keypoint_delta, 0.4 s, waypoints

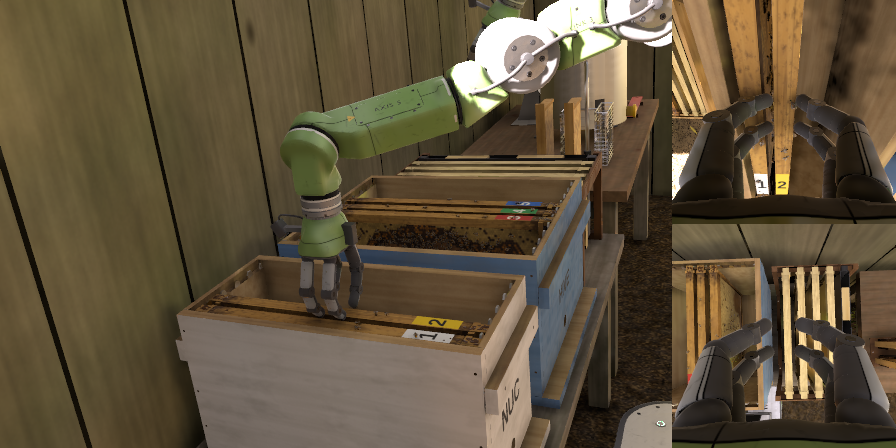R 303 230 1614, -44 87 23, 47 0 89, 25, tips 18 -21 147, 18 21 147, -18 21 147, -18 -21 147. L -63 466 956, 0 100 0, 46 0 89, 25, tips 19 20 146, 18 -21 146, -18 -21 146, -18 21 147. Base. Camera 1276, -5 33 94, 99 13 0

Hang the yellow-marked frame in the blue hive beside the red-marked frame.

R500500500502500504498500496i500500500m500500500r500500501 L501507500497500497501500505t500497500i500500500m500500500r500496500 B500500500
